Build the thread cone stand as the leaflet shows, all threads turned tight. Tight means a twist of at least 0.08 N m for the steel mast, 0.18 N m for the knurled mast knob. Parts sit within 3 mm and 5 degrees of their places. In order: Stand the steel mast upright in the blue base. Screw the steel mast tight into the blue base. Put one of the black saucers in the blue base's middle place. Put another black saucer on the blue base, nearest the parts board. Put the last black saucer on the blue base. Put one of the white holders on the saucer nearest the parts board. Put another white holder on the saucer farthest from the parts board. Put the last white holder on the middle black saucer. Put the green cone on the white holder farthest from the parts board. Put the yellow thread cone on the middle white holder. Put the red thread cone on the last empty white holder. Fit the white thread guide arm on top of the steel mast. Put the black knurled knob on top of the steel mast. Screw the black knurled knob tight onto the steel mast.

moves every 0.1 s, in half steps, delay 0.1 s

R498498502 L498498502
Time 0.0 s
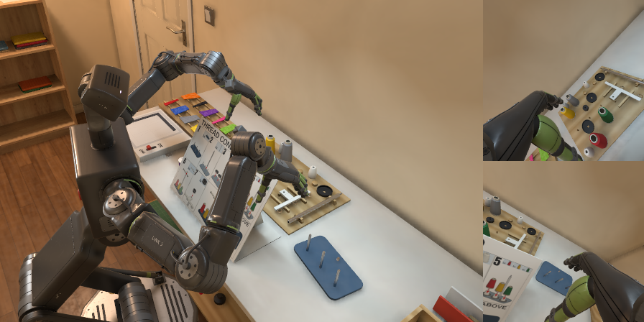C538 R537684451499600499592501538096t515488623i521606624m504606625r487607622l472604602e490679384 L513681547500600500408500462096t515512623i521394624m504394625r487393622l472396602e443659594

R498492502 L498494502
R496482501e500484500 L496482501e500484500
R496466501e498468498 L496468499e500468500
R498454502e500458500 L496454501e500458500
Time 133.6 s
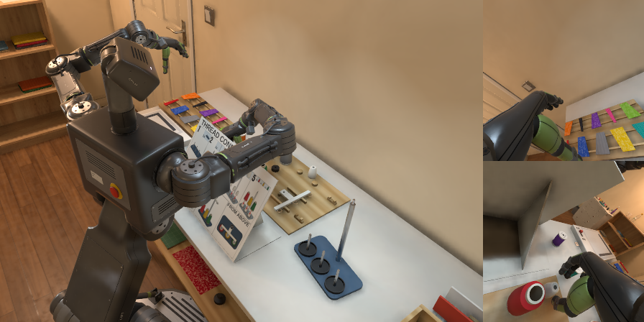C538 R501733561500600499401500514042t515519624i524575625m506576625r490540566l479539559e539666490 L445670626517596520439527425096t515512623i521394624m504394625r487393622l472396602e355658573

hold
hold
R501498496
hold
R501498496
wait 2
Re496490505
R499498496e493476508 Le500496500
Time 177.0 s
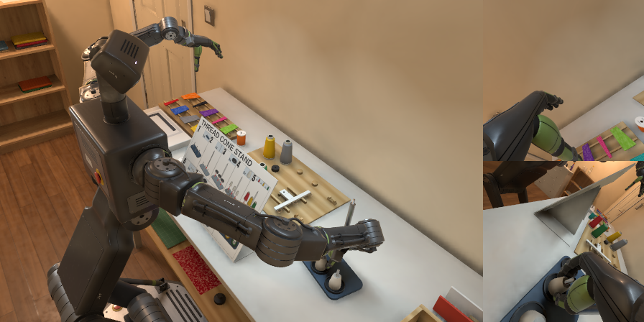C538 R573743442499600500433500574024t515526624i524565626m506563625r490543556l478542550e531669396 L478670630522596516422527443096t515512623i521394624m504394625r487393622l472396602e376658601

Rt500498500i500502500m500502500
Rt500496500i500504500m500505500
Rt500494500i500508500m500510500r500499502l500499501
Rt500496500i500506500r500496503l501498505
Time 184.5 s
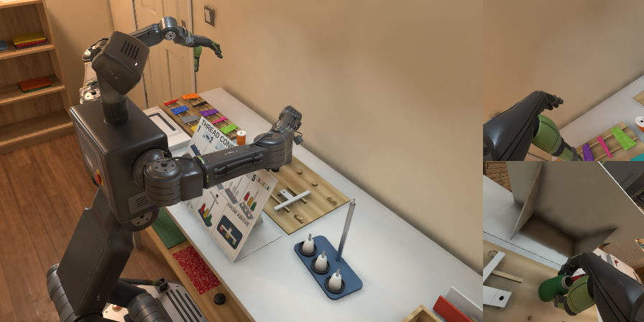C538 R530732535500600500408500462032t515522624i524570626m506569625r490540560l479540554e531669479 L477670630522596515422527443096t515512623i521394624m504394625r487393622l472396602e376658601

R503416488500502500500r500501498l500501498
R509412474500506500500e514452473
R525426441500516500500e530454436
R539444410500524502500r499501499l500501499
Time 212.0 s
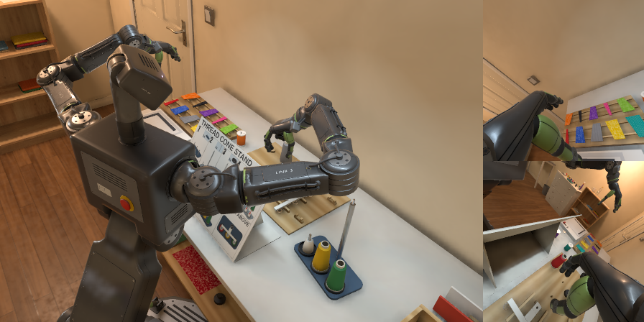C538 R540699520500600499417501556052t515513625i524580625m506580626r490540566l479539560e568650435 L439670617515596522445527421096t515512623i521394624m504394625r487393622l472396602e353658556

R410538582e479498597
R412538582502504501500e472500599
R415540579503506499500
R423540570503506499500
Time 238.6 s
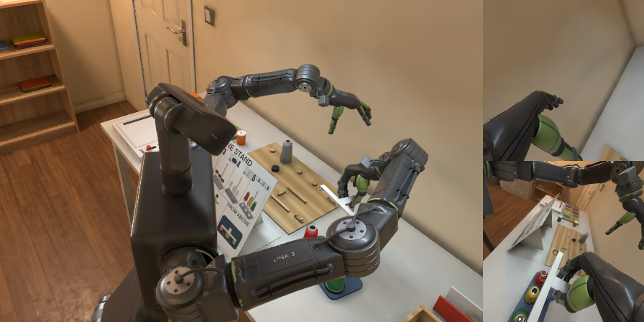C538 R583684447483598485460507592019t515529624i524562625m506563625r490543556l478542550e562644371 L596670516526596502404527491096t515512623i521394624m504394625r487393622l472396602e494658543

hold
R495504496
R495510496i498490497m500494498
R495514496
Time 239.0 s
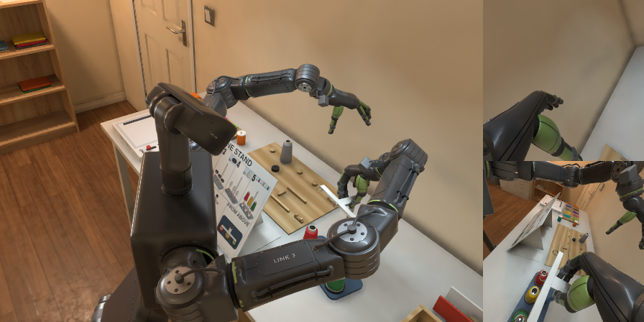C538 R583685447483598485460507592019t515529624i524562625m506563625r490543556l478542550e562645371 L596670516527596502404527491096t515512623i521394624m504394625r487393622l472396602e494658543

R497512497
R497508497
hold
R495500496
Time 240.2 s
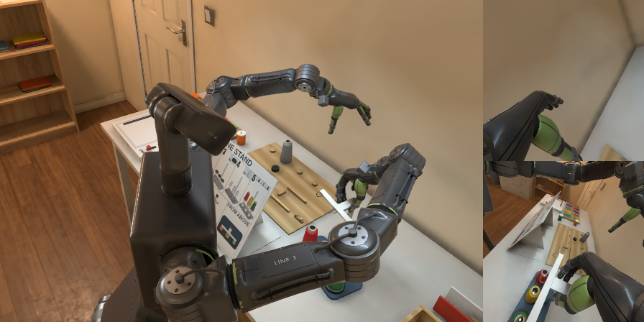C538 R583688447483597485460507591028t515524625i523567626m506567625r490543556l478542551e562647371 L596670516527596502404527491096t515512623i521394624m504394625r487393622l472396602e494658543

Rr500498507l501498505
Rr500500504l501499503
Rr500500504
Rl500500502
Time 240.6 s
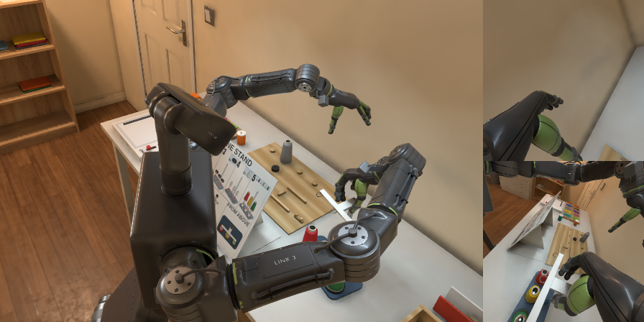C538 R583688447483597485460507591036t515521624i523573626m506572625r490541563l479539556e562647371 L596670516526596502404527491096t515512623i521394624m504394625r487393622l472396602e494658543

Rr500500502
Rr500500502l500500502
hold
Rr500499501l501500502
hold
Lr500502500
Li501500500m501500500r500520501l501508504
Li502500500r501551487l503537506
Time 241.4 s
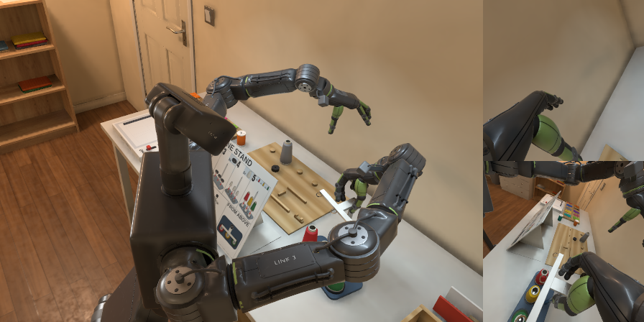C538 R583688447483598485460507591036t515521624i523573626m506572625r490540566l479539560e562647371 L596670516526596502404527491096t515512623i521394624m504394625r487394622l472396602e494658543

Li502500500m502500500r502561457l507561486
Lr502540448l506551460
Ll504524456
Lr501501488l500503472
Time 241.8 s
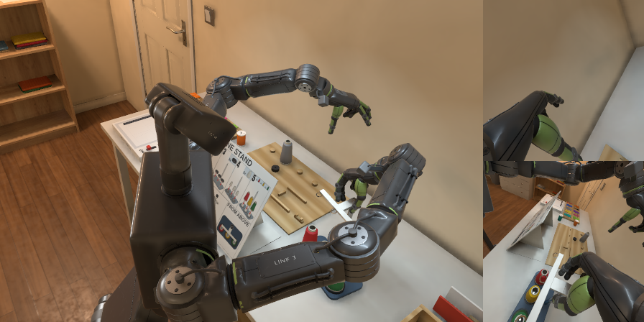C538 R583688447483598485460507591036t515521624i523573626m506572625r490540566l479539560e562647371 L596670516526596502404527491096t515512623i523395624m506394625r489456592l477450599e494658543

Lr500500498l500500492
R497492497 L497498497500498500500t500495501i500507501m500506500r500500497l500500496
R497468497 L489504504498488499500t500488501i500515501m500512500
R499442492501502498500 L481512510497476500500t500486501i501514501m500512500
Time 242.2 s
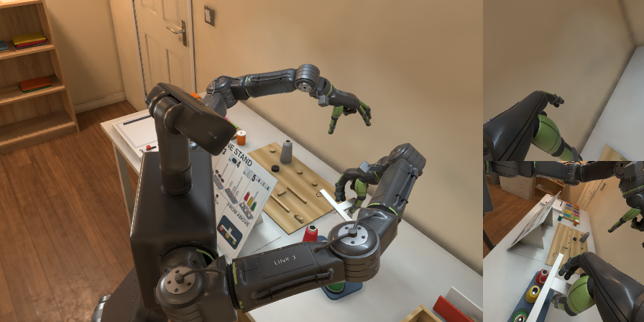C538 R583688447483597485460507591036t515521624i523573626m506572625r490540566l479539560e562647371 L596670516526596502404527490096t515511623i523397625m506395625r490460569l479461561e494658543

R506444461501516496500 L471522520496462502500t500487500i501511500m500512500
R514462426504532493500e501468400 L465526523493452502500t500488500i500511500m500512500
R524478395506546489500e493470360 L461530525493444502500t500487500i500510500m500512500
R528486378506554489500e479478349 L457532527493440502500t500488500i500510500m500512500
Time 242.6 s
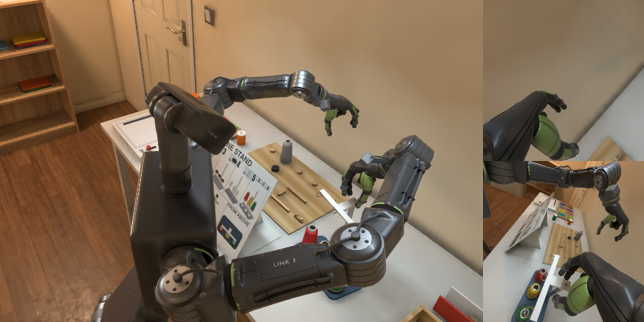C538 R584678442484598487468507594036t515521624i523573626m506572625r490540566l479539560e562640360 L592675521525597505408525469069t515495624i524413626m506410625r490460567l478461559e491659543

R526492374506556489500e466484353 L457534530490438502500t500496500i500501500m500502500r500499499
R526492377506556489500e453486365 L456536534490438502500t501487498i499506499m500506499r500500497l501499498
R525492378507556488500e442490378 L457536537492438504500t500499500i500503500m500502500r500500499l501500500
R525492378506556487500e435496387 L456536534492438504500t500489499i500509499m500508499r500500499l500500499
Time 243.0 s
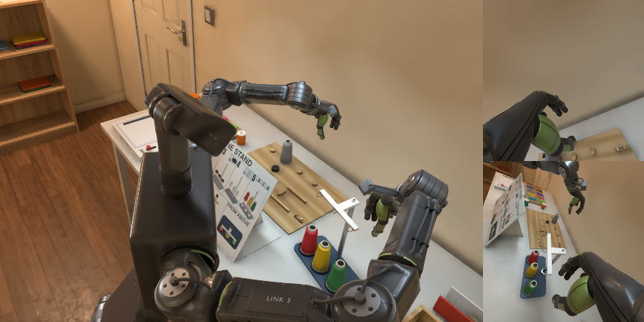C538 R591676414490600498513503599036t515521624i523573626m506572625r490540566l479539560e554636328 L582683528520598509435520427045t515482624i524423625m506421625r490460566l479461559e491660544

R526492377505556488500e431498402 L458536533492438504500t499504501i500499500m500501500r500500501l500500501
R527492375505556488500 L458534533493438502500i500498500
R527494375505556488500 L458536533493438502500
R526492377505556488500 L458536533492438504500t500502500
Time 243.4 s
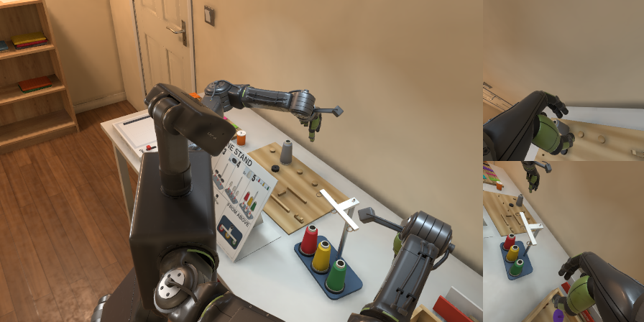C538 R598675388501600505553495585036t515521624i523573626m506572625r490540566l479539560e539636305 L572692536514598511475514404039t515480624i523426625m506426625r490460566l479461559e493662543

R525492381505554488500e435516444 L461534532490440502500e511490499
R525492384505554488500e440518453 L461534532490442502500e504470501
R525492384505556488500e448524460 L459532534493440502500e503464497
R527494382505556488500e453526466 L456534534493440502500e504470498
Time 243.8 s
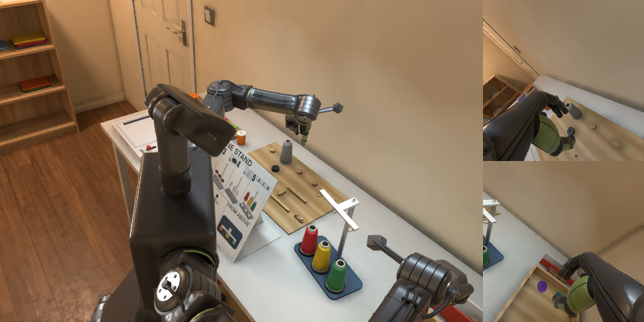C538 R604673362512599507582486556036t515521624i523573626m506572625r490540566l479539560e525640292 L564700543507599509519507402042t515482624i524425625m506425625r490460566l479461559e494660543

R525494391505550488500e462524474 L456536534490438502500e503480497
R520494406505544491500e471520482 L458538535490438502500e504488498
R516494427504534493500 L458536535492440504500e504494498
R511496449502526494500 L459536534492442504500e503504500
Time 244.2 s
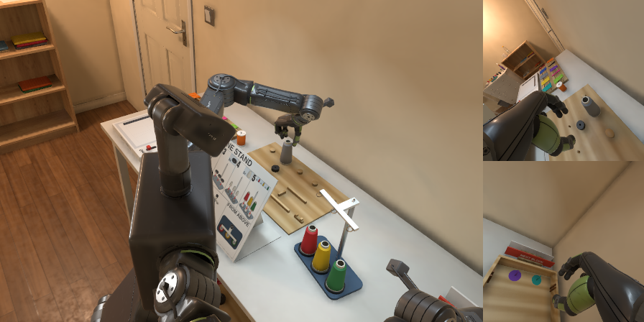C538 R610672338522597505595477521036t515521624i523573626m506572625r490540566l479539560e516646286 L554708551503600505561502421042t515482624i524425625m506425625r490460566l479461559e494655542

R504496473500514497500 L463552529493450502500e502514501
R500496490 L471572523494460501500e504520501
R498498499 L483584514497476500500e511522499
L493590505e517518496
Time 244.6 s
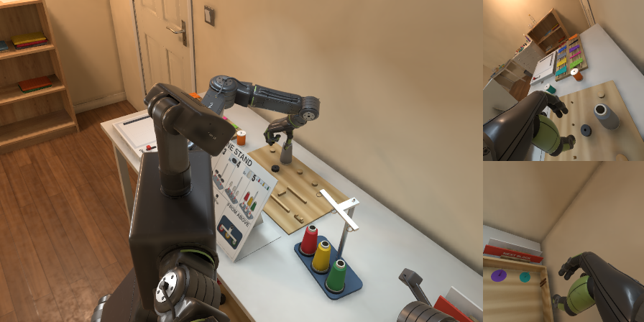C538 R612672331525597503596475509036t515521624i523573626m506572625r490540566l479539560e514647285 L547720557500600499586500450042t515482624i524425625m506425625r490460566l479461559e495658543

L496580499
L497562497500500500500
L498534499
hold
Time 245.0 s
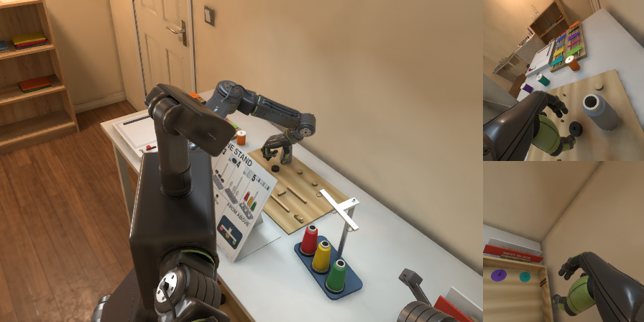C538 R612672331525597502596475510036t515521624i523573626m506572625r490540566l479539560e514647285 L546737558500600499588500453042t515482624i524425625m506425625r490460566l479461559e498662542

L498498499
hold
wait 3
R500500500
hold
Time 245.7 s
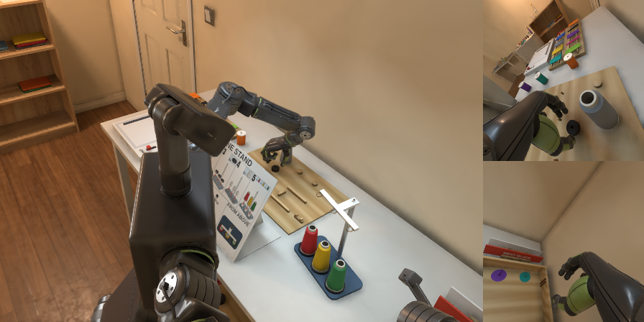C538 R612672331525597502596475510036t515521624i523573626m506572625r490540566l479539560e514647285 L546739558500600499588500453042t515482624i524425625m506425625r490460566l479461559e499662541

R497498500
hold
hold
L497514500
L496528499
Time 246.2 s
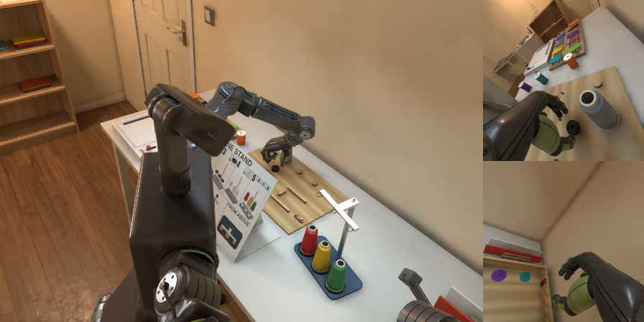C538 R612672331525597502596475510036t515521624i523573626m506572625r490540566l479539560e515647285 L546739558500600499588500453042t515482624i524425625m506425625r490460566l479461559e499662542

L497532497
R498498499 L498526499501500498500
L498516499
hold
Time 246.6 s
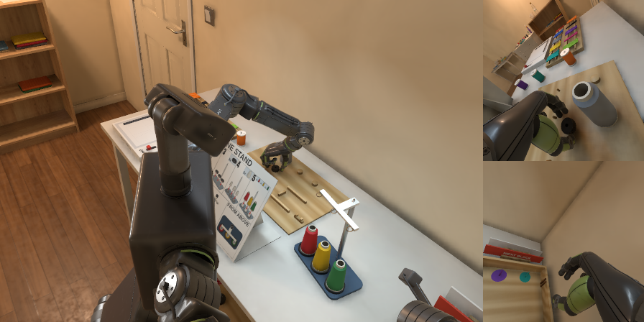C538 R612672331525597502596475510036t515521624i523573626m506572625r490540566l479539560e515647285 L546746558500600499588500453042t515482624i524425625m506425625r490460566l479461559e501664541

hold
Lt500494500i500505500m500504500
hold
Lt500495500i500505500m500504500
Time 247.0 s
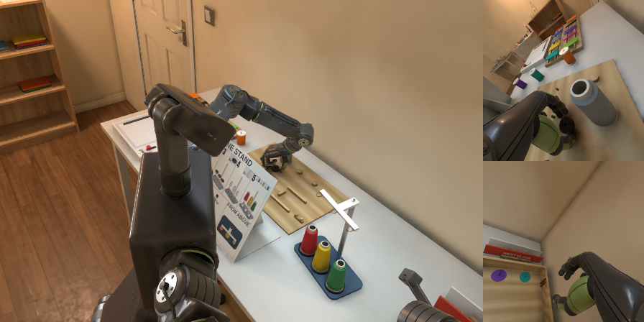C538 R612672331525597502596475510036t515521624i523573626m506572625r490540566l479539560e515647285 L546746558500600499588499453036t515479624i524428625m506427625r490460566l479461559e501665541

Lt500496500i500505500m500504500
Lt500496500i500505500m500504500
Lt500495500i500505500m500504500
Lt500500499i500501500m500504500
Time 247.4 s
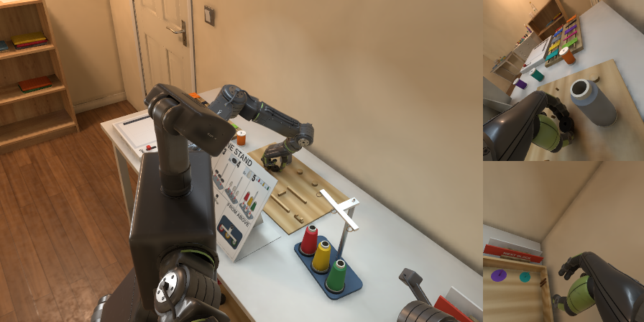C538 R612672331525597502596475510036t515521624i523573626m506572625r490540566l479539560e515647285 L546746558500600499588499453026t515474625i524433625m506432625r490460566l479461559e501665541

Li500499500m500504501
Lm500502501
Lt501491499i499505499m500502499r500500499
Lt501484497i499508498m500504497r500500497l500500497
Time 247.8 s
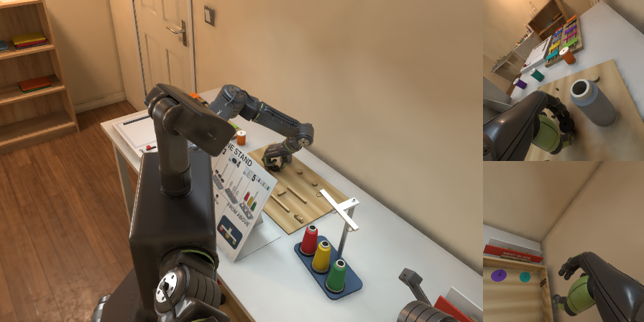C538 R612672331525597502596475510036t515521624i523573626m506572625r490540566l479539560e515647285 L546746558500600499588499453026t515475624i524433626m506435626r490460566l479461559e501665541

Lt501489498i500506499m500502498l501500497
Lt501489497i499506498m500504498r500500497
Lt502488497i499508498m500505498r500500497l501499498
Lt502487497m500506498l501500498
Li499509498r500500497l500500498
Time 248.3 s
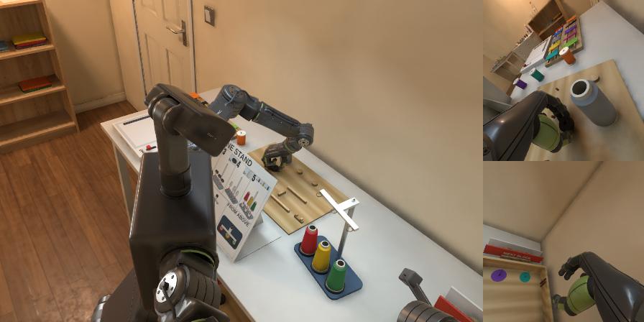C538 R612672331525597502596475510036t515521624i523573626m506572625r490540566l479539560e515647285 L546746558500600499588499453023t515472624i524434625m506435625r490460561l479460555e501665541

Lt502486497l500500498
R499496502501500498500t500499500m500501501 L498492499t502485496m500506498r500499497l500500498
R501486514502496491500 L501470493500504500500l500499498
R506478531505492481500m500501500 L505446481500510500500
R511480550511484470500 L518436450500524500500t502484495i498510497r500499499l500499499
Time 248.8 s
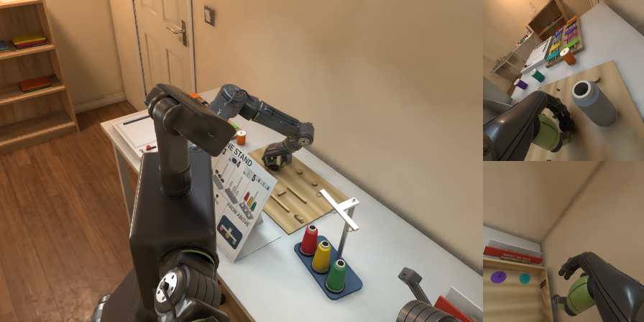C538 R613671333527596503596472511037t515521624i523573626m506573626r490540566l479539560e515647285 L546744557500600499588499452022t515472624i524434626m506435625r490460558l479460552e500664541

R515486570515476460500 L529438420500538500500t502483495m500507497l500499499e508474496
R514492584517470457500 L536438403500548500500t503481495i498511497m500508497r499499499e519472492
R510494591520464457500 L538438400502550501500r499499499e527474489
R502496595520458460500 L536438400500550500500r500499499e533476485
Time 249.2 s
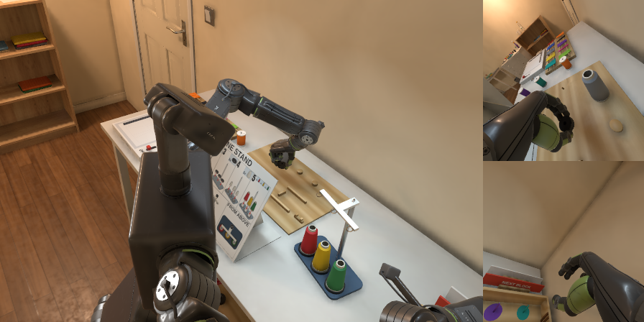C538 R617667348550585519582447521038t515520624i523573626m506573625r490540566l479539560e515650284 L552731542500600500573499431022t514472624i524434626m506435625r490459557l478459551e500659541

R495498594519456464500 L536438403500550500500t503482494r500498499e539472480
R487502585517456470500 L532444410500546500500e538468479
R485504575515458476500 L529448418499540502500
R482504573514456480500 L529448418497540500500e538460472
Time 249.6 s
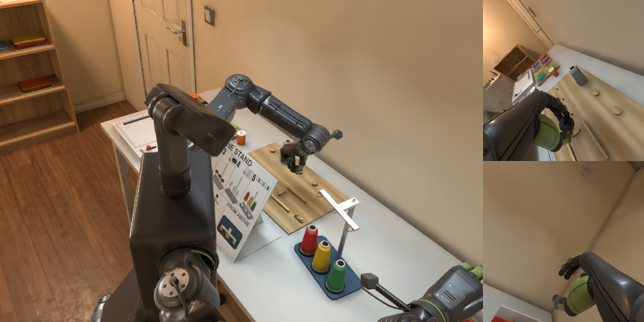C538 R617667369559565547556425534038t515520624i523573626m506573625r490540566l479539560e520656286 L560718522500600501543500410022t515471624i524434626m507435625r490457556l478459551e508653537

R476506576514450480500 L532442410498546499500e543448463
R471510580515446481500e550552531 L536438403500550500500e545438454
R468514577514444486500e556544538 L537438401500550500500e544436446
R465518575513442490500 L537438401498550499500e537440445
